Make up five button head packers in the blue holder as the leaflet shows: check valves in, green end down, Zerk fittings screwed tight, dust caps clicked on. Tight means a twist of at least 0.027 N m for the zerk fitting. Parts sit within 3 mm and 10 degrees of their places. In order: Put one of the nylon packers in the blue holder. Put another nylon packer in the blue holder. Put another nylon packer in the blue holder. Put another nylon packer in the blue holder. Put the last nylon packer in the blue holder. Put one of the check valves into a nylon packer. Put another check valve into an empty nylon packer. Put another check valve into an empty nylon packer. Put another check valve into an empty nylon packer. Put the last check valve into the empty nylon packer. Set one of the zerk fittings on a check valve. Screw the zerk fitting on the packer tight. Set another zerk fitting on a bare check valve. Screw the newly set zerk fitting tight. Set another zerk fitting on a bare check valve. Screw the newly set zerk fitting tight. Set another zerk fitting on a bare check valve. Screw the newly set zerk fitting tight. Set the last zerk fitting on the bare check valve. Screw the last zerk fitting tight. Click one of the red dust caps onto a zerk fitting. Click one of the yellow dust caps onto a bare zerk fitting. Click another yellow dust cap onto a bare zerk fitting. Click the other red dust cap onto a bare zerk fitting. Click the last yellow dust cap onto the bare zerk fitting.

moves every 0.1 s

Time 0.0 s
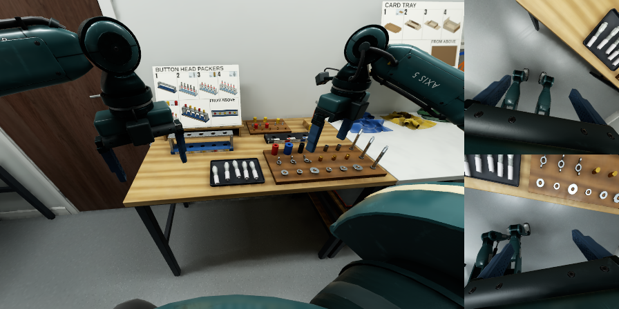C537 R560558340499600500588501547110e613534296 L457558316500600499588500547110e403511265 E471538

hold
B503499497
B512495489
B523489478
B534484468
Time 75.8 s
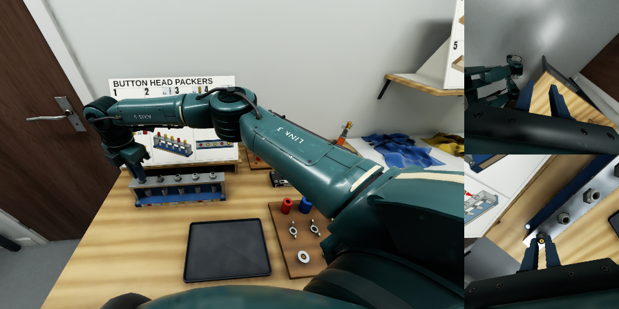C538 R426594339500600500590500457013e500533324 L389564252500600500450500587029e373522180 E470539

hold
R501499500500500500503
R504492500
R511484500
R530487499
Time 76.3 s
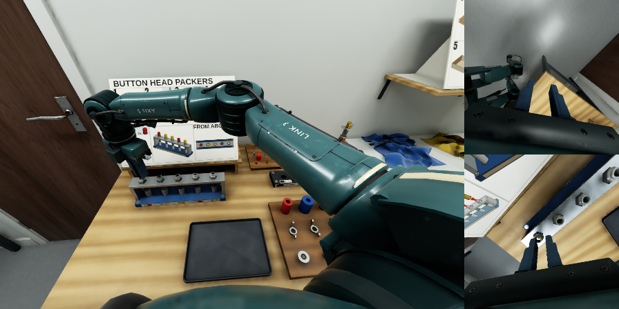C538 R430589339500600500590500457016e503530325 L389564252500600500450500587029e373522180 E470539

R550495499e551485526
R560499501
R565499502
R565500504499500499500
R564500507498500499500
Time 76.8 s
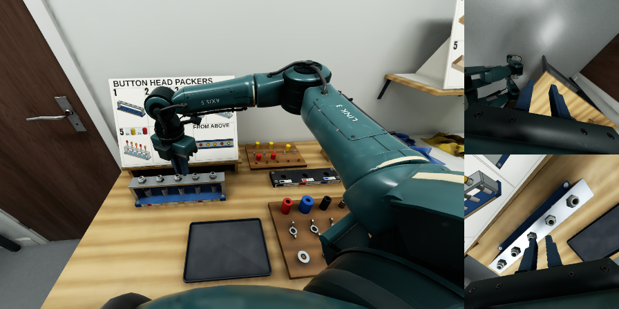C538 R463588340500600501590501457016e535525336 L389564252500600500450500587029e373522180 E470539

R563500509
R563500512
R563502516
R561505519
R559510522499500499500e550508486
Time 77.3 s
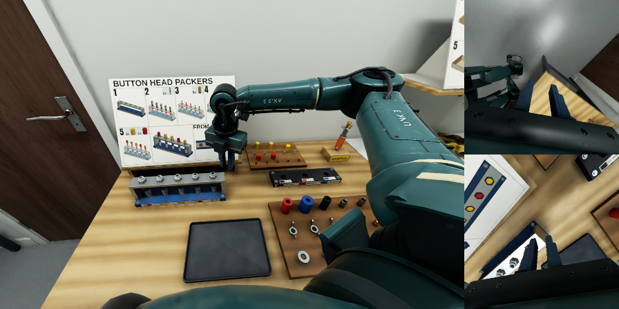C538 R497589349499600501590501457016e568527334 L389564252500600500450500587029e373522180 E470539

R557514525e544508484
R554517530e537508484
R550517533
R546516539
R540515545
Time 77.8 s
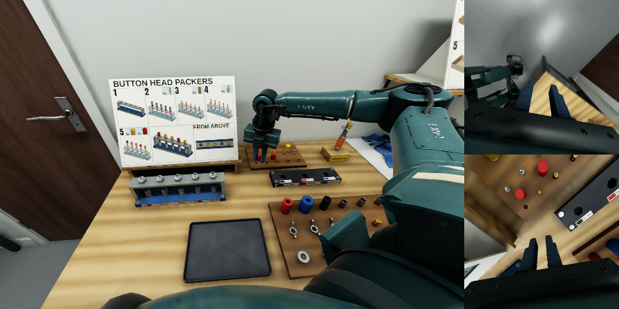C538 R525598367500600500590500457016e586532326 L389564252500600500450500587029e373522180 E470539

R533515546
R527516541500500499500
R516518526
R506518512
R501511504
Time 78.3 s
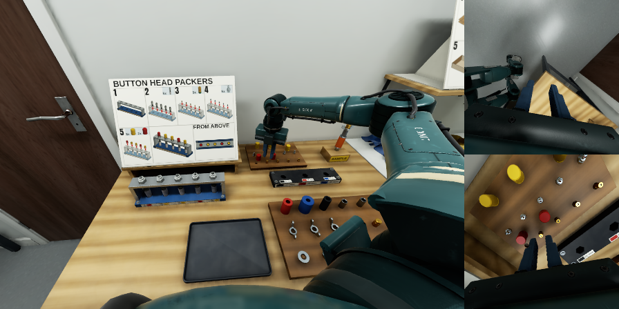C538 R535608382500600500590499457016e584536327 L389564252500600500450500587029e373522180 E470539

hold
hold
R499500500
hold
hold
R500507500
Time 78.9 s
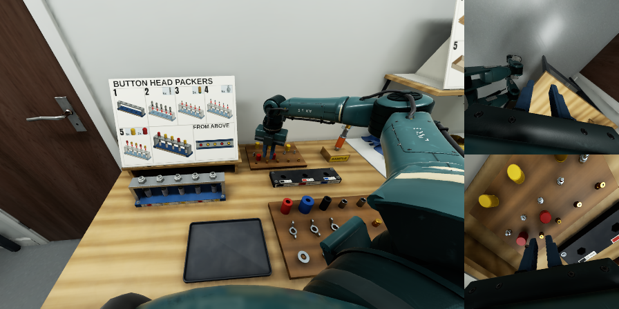C538 R535608382500600500590500456016e584536328 L389564252500600500450500587029e373522180 E470539

R500513500
R501515500
R501512500
R500507500
hold
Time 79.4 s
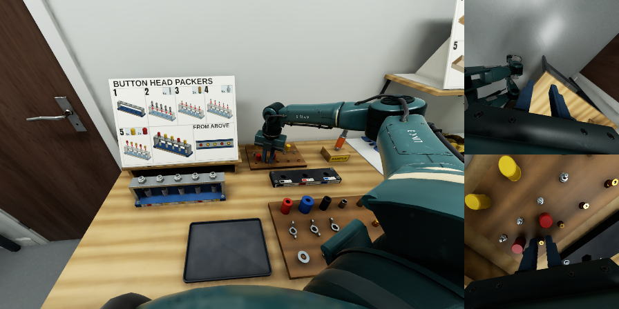C538 R535614382500600500590500456016e583538328 L389564252500600500450500587029e373522180 E470539

hold
R500500500500500500490
hold
hold
hold
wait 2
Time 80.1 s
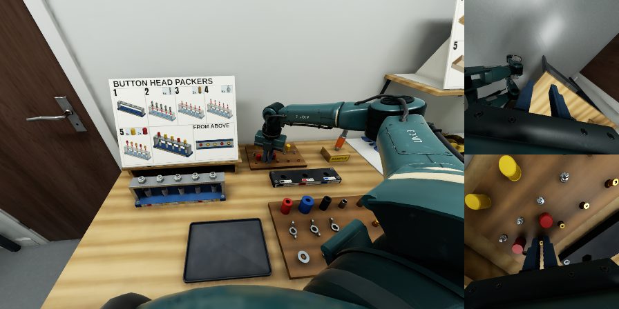C538 R535614382500600500590500456008e583538328 L389564252500600500450500587029e373522180 E470539

R500489500
R499477498e504490497
R493469489e506486496
R485468477
R474474464
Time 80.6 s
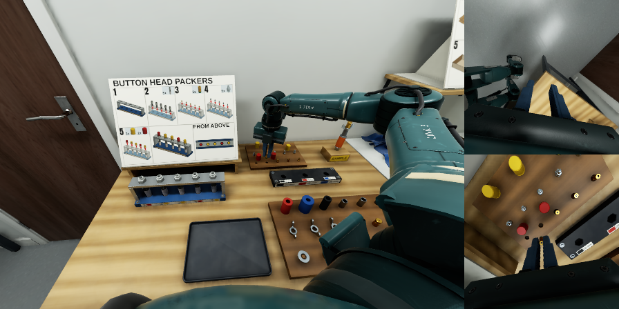C538 R532602377500600500590500457008e585533326 L389563252500600500450500587029e373522180 E470539

R465481455500500501500
R458483455
R452481460
R448480467e469487515
R444480471e461483516
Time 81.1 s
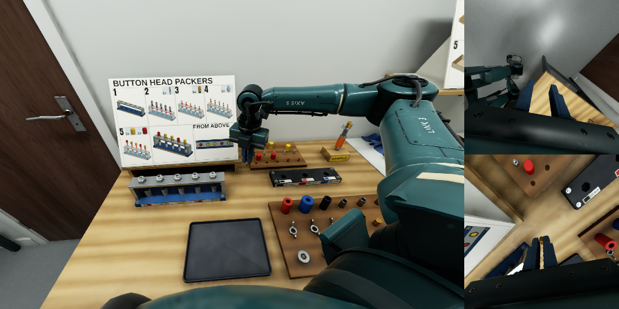C538 R511592357500600501590500457008e578529330 L389563252500600500450500587029e373522180 E470539

R443483475500500500500
R440487477
R438493481
R437499485
R436501488501500501500
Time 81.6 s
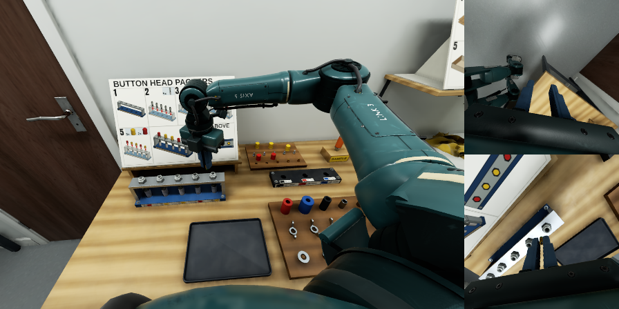C538 R475586343501600500590499457008e549524337 L389564252500600500450500587029e373522180 E470539

R436503491e437498496
R438503494e440502492
R445502497e446506489
R458502498e458504488
R472501500
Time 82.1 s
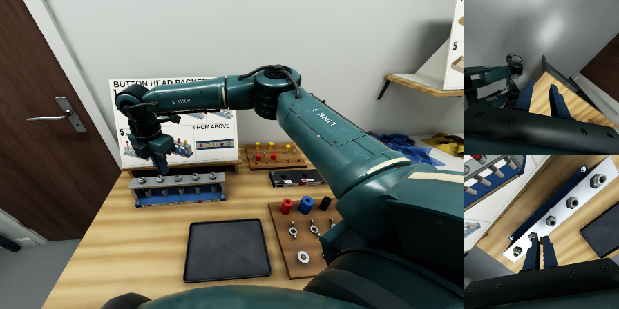C538 R444587340501600499590499457008e519526333 L389564252500600500450500587029e373522180 E470539

R486500501
hold
hold
R500500501
hold
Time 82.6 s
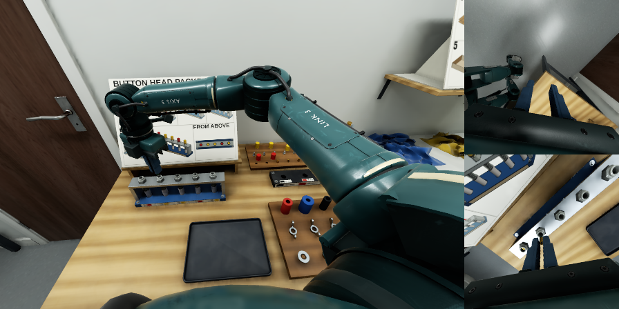C538 R441587340500600500590500457008e515526331 L389564252500600500450500587029e373522180 E470539

R500501501
R500505501
R499509502
R499510502
R500510501
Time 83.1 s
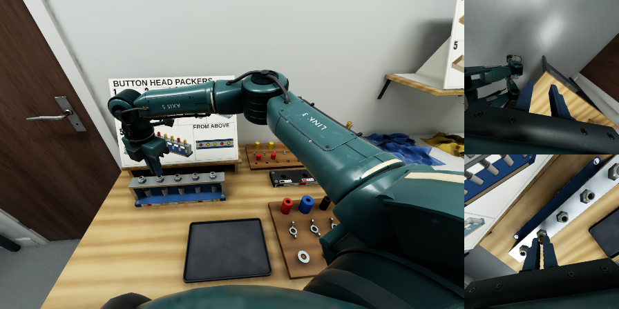C538 R440591341500600500590500457008e515527331 L389564252500600500450500587029e373522180 E470539

R500509500
R500508500
R500505500
hold
hold
R500500500500500500506
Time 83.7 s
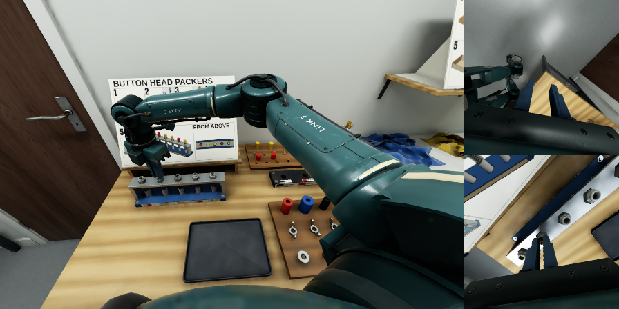C538 R440593340500600500590500457008e514529332 L389564252500600500450500587029e373522180 E470539

hold
hold
hold
R501499500
R504492501
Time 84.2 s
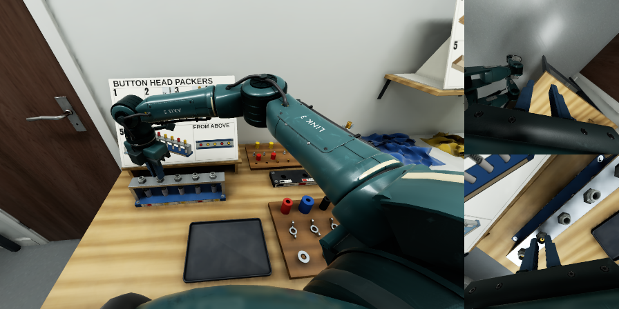C538 R440593340500600500590500457014e515529332 L389564252500600500450500587029e373522180 E470539

R511484502
R528487506500500500505
R546494510
R557498513
R561499514499501500500
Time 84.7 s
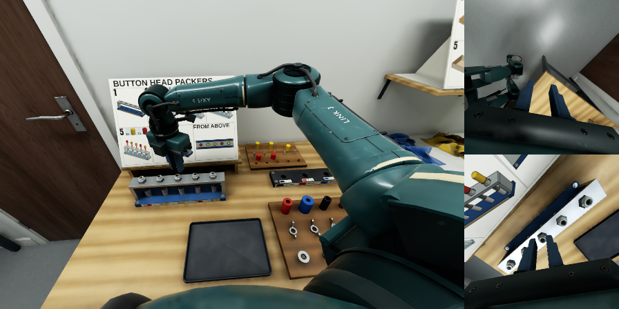C538 R458588345499600501590501457019e533525336 L389564252500600500450500587029e373522180 E470539

R561499514499505499500
R561499515499510499500
R560499515500520500500e556498494
R560500516500530500503e554499490
R559505516500537500500e551504487
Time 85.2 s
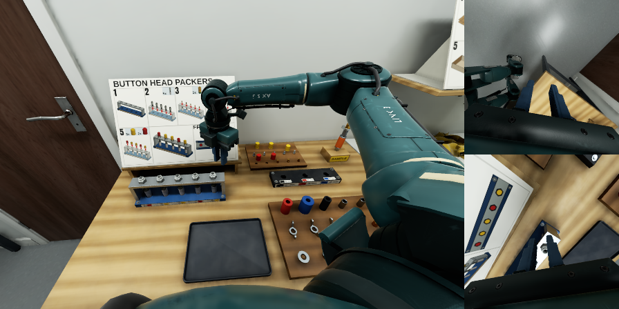C538 R488588352499600501578501437019e565525334 L389564252500600500450500587029e373522180 E470539

R559510517500541500494e547508485
R558513518500543500500e543509483
R557516519500542500500e538510482
R555516521500541500500
R553516524500541500500
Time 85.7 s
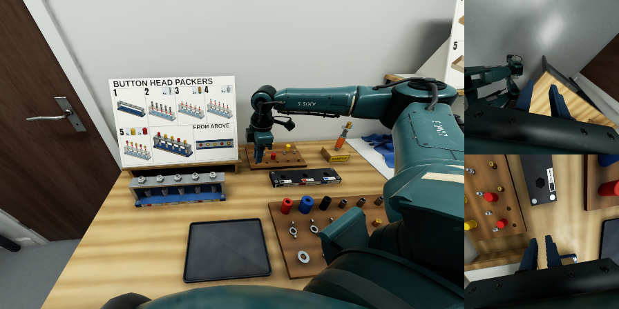C538 R523595363499600500503500400016e588531325 L389564252500600500450500587029e373522180 E470539

R549515530500541499500
R543513536501539499500
R534512536501534500500
R524513531501526500500
R513516519501515499500
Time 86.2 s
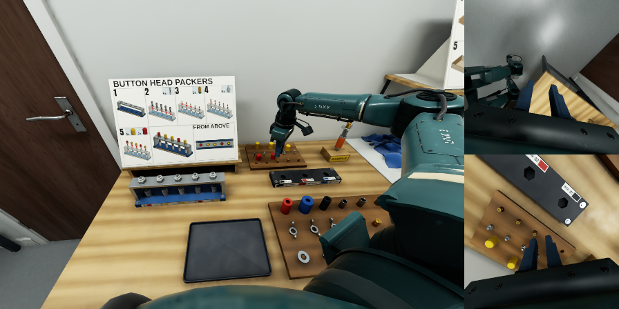C538 R545603381500600500439500421016e591534323 L389564252500600500450500587029e373522180 E470539

R505518508501506499500
R501512502
R499504500500500500500
R499499500
hold
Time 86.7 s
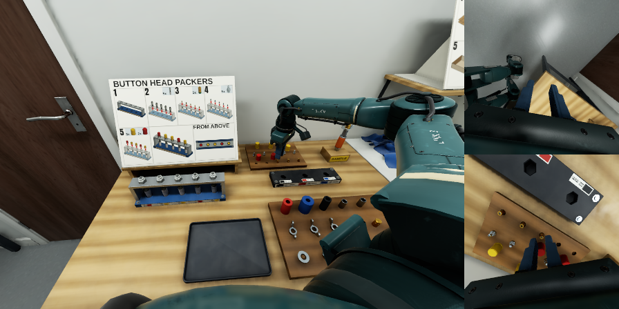C538 R546608383500600500435500424016e590536324 L389564252500600500450500587029e373522180 E470539

hold
hold
R500507500e498499501
R500514501e497501502
R499515501e497503502
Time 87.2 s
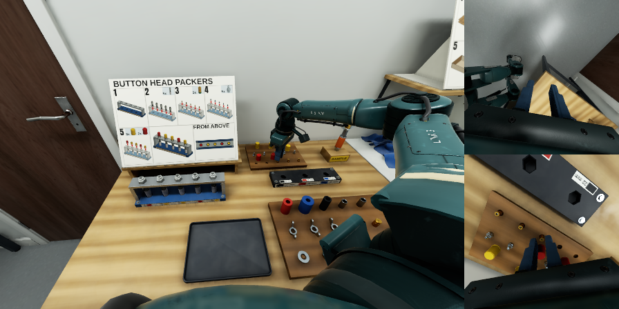C538 R546611383500600500435500424016e589536324 L389564252500600500450500587029e373522180 E470539

R500513501e498503501
Re499501500
R500502500
hold
R500500500500500500491
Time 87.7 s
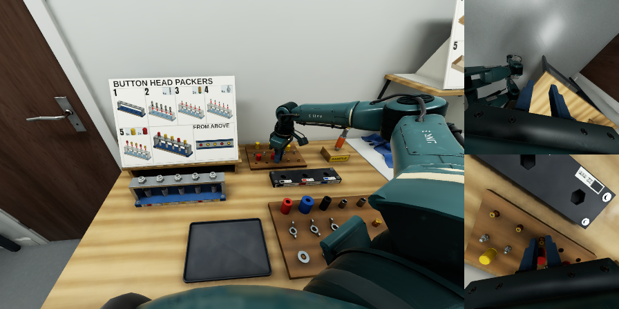C538 R546614383500600500435500424016e588537325 L389564252500600500450500587029e373522180 E470539

hold
hold
hold
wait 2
R500490500
R498478498
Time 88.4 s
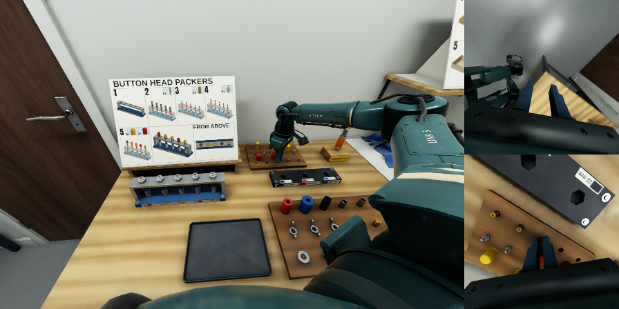C538 R546612383500600500435500424008e588536325 L389564252500600500450500587029e373522180 E470539

R493470490
R485468480
R474475467
R464481458
R457484459500500501500e495492503
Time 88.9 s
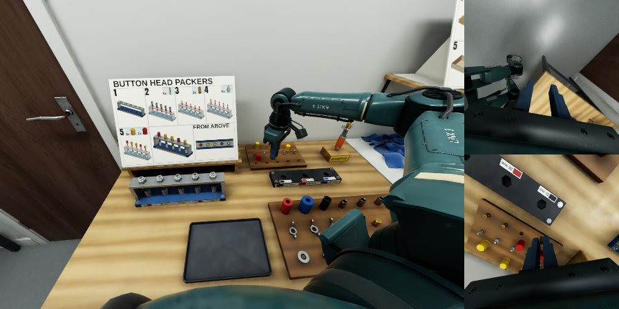C538 R535598370501600501435501424008e592533322 L389564252500600500450500587029e373522180 E470539

R452483463e486489509
R448482468e476489515
R446482472e468488518
R443482475e461486519
R444483479500500500500e455487518
